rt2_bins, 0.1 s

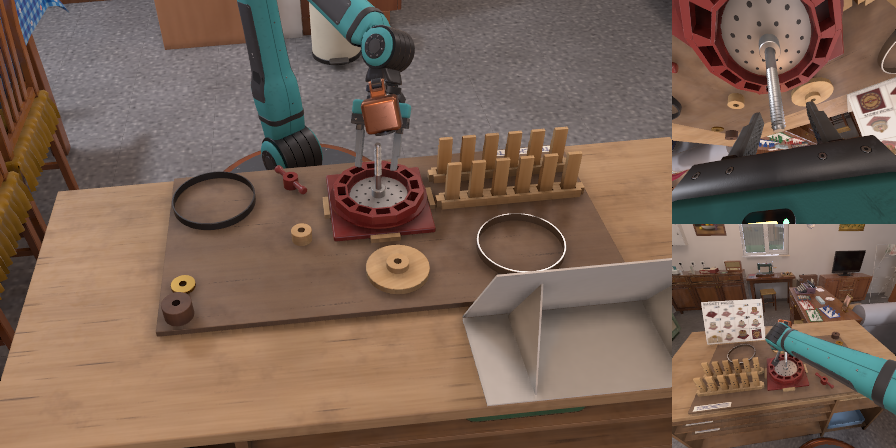R 525 218 150, 57 -13 -81, 22 97 0, 60. Camera 1721 183 1049, -75 -3 -66, 0 100 -4

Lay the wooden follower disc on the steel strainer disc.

0 145 129 122 128 128 121 115
